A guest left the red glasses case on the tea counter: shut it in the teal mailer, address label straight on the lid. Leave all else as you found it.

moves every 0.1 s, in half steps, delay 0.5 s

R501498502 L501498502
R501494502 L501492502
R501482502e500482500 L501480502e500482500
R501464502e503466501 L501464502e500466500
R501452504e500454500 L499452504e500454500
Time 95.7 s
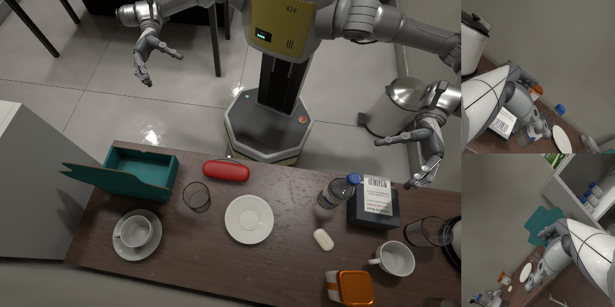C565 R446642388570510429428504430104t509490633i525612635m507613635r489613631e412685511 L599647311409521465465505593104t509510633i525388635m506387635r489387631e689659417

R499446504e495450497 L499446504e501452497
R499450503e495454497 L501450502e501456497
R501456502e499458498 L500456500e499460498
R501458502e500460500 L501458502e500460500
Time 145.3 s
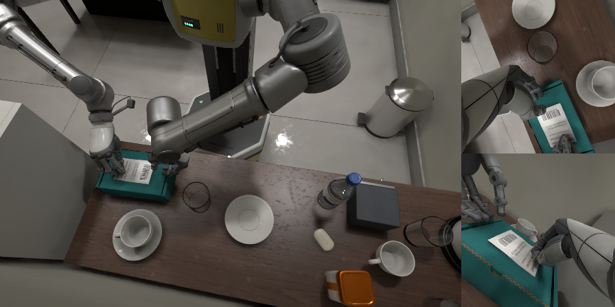C565 R409680322510591459503459409000t519550632i524558636m506554634r489555631e342599409 L443673319429570491430429502018t516466634i525432635m507432635r488432631e535583337

R538502513t501514494
R554502504t501514494e527506460
R560502496t501514494
R561502494t501514494 Lm499499500
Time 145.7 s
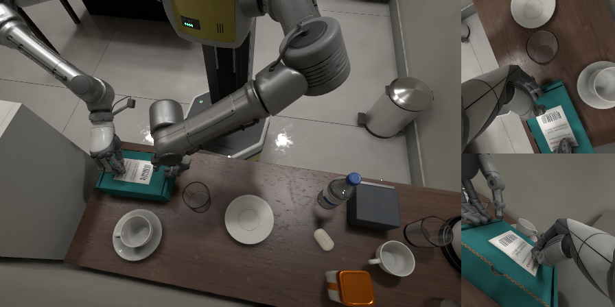C565 R410680323510591460503459409000t518549633i524558636m506554635r489555631e342599409 L444676318429570491430429502018t516466634i525432635m507432635r488432631e535584336

R561502494t501514494
R550502486t501514494
R532500473t501514494 Lm500498501
R509500468t501514494
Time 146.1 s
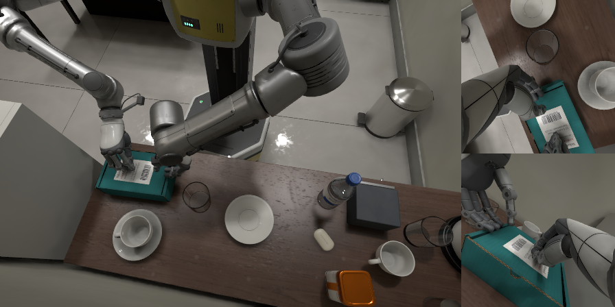C565 R419680324510591460503459409000t518549633i524558636m506553634r489555631e346600403 L444677319429570491429429502017t516466634i525432635m507433635r488432631e535584336

R484500469t501514494
R465500482t501514494 Lm500498501
R447502498t501514494
R437502507t501514494
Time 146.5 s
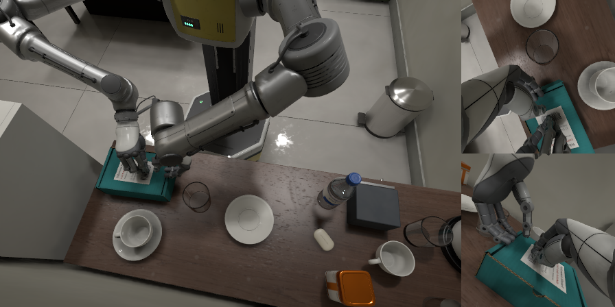C565 R429680321510591460503459409000t518549633i524558636m506552634r489555631e353602395 L444677318429570491430429502017t516466634i525432635m506433635r488432631e535584336

R435502512t501514494e470488539 Lm501498501
R438502511t501514494e472486538
R442502510t501514494
R456502507t501514494 Lm500498501
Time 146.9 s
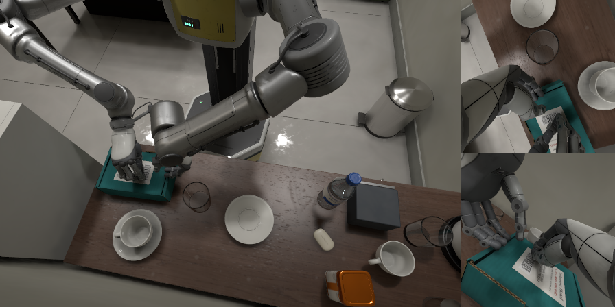C565 R423680316510591460503459409000t518549633i524558636m506553634r489555631e350601398 L444677318429570491430429502017t516466634i525432635m506433635r488432631e535584336

R478502505t501514494 Lm500498501
Rt501514494 L501500502
Rt501514494
Rt501514494
